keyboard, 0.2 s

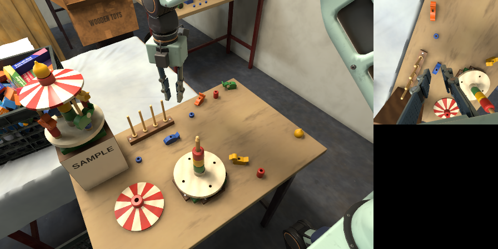R -76 478 555, 0 100 -3, 95 -1 -30, 28. Base. Camera 656, -5 75 66, 100 7 0

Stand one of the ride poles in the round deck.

> a29 f8 w21 i1
